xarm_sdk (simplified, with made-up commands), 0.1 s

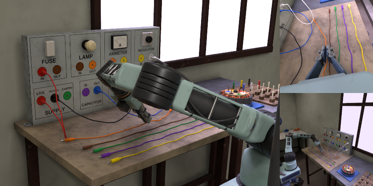R 519 8 49, 15 -68 -71, -98 -22 0, 3. Base. Camera -421 831 504, 74 -62 -28, -64 -77 2
arm.set_servo_cartesian([519.1, 7.6, 48.9, -179.6, -44.5, -77.8])
arm.set_gripper_position(17)
base.move(0.0, 0.0, 0.0)

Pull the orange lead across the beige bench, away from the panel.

arm.set_servo_cartesian([490.0, 10.3, 51.9, -180.0, -44.5, -77.8])
arm.set_gripper_position(0)
